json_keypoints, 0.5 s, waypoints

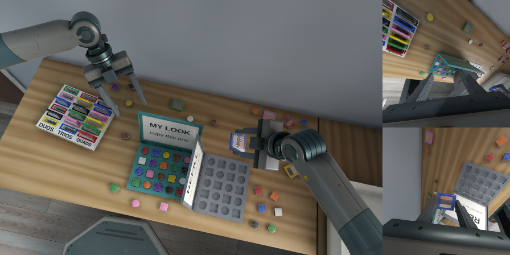R 530 -421 238, 29 34 -89, -95 -4 -32, 55. L 595 -63 237, -32 -37 -87, 50 -85 18, 82. Camera 251 -254 978, 38 -2 -93, 14 -99 7
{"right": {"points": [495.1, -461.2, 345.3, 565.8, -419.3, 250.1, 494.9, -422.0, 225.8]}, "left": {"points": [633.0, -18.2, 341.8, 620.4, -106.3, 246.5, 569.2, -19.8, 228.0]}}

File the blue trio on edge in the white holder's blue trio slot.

{"right": {"points": [481.3, -363.9, 340.0, 551.9, -299.1, 261.1, 503.1, -320.9, 225.6]}, "left": {"points": [638.1, -78.1, 368.9, 623.6, -173.5, 281.1, 551.5, -101.4, 274.2]}}
